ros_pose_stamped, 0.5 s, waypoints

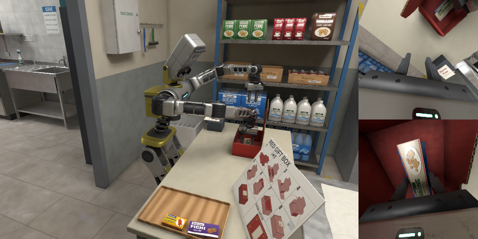R 490 92 29, 0 0 -100, -100 -1 0, 53. L 487 313 251, 0 -1 -100, -87 -50 0, 38. Base. Camera 543 -1261 700, -32 87 -36, 94 35 0
right_pose: {position: {x: 0.4901, y: 0.0920, z: 0.0295}, orientation: {x: 0.710, y: -0.704, z: 0.003, w: 0.001}}
right_gripper: {position: 0.0534}
left_pose: {position: {x: 0.4867, y: 0.3132, z: 0.2512}, orientation: {x: 0.866, y: -0.500, z: 0.001, w: 0.003}}
left_gripper: {position: 0.0384}
base: {forward: 0.0000, left: 0.0000, turn_left: 0.000}

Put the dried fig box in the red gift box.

right_pose: {position: {x: 0.4870, y: 0.0622, z: 0.1113}, orientation: {x: 0.732, y: -0.682, z: 0.003, w: 0.000}}
left_pose: {position: {x: 0.4870, y: 0.3131, z: 0.2515}, orientation: {x: 0.866, y: -0.500, z: 0.001, w: 0.003}}
